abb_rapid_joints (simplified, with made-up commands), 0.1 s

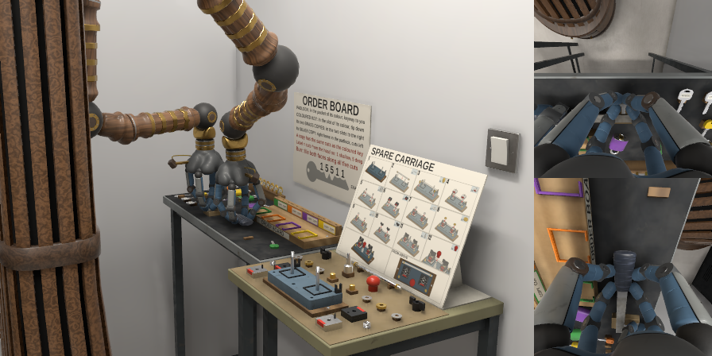R joints -7 49 -101 66 50 -66 -51, 490 212 26, 6 1 -100, -74 67 -4, 36, tips 0 -31 176, 26 7 176, 4 25 176, -24 -7 175. L joints 7 -10 9 102 2 -91 -61, 444 355 35, 1 0 -100, -70 71 -1, 10, tips 0 10 179, 12 -1 179, 0 -20 179, -21 1 179. Torso joints 679. Base. Camera -355 -1538 598, 46 86 -23, 88 -47 0
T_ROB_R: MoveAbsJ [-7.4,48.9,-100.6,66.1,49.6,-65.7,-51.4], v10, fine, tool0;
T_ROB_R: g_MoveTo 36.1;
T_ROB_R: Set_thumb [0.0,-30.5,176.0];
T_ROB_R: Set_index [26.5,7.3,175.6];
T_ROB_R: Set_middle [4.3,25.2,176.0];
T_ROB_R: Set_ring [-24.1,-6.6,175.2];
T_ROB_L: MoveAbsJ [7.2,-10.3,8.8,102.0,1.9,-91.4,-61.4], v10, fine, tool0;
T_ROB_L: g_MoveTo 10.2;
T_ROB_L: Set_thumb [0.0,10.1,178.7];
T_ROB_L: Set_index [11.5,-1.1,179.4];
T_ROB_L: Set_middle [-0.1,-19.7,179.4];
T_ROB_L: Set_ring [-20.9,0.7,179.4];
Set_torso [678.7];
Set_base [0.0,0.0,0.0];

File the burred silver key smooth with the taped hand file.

T_ROB_R: MoveAbsJ [-13.2,49.2,-97.7,60.6,51.2,-65.4,-52.3], v300, fine, tool0;
T_ROB_R: g_MoveTo 21.2;
T_ROB_R: Set_thumb [1.0,-11.5,165.2];
T_ROB_R: Set_index [8.3,-14.7,164.4];
T_ROB_R: Set_middle [-14.9,2.2,162.1];
T_ROB_R: Set_ring [-5.1,14.4,164.1];
T_ROB_L: MoveAbsJ [7.2,-10.3,8.9,101.9,1.9,-91.3,-61.5], v10, fine, tool0;
T_ROB_L: g_MoveTo 0.0;
T_ROB_L: Set_thumb [0.0,-3.9,170.4];
T_ROB_L: Set_index [-10.4,-0.1,165.4];
T_ROB_L: Set_middle [-0.1,2.2,166.5];
T_ROB_L: Set_ring [1.1,-0.4,166.4];
Set_base [0.0,-0.3,0.0];
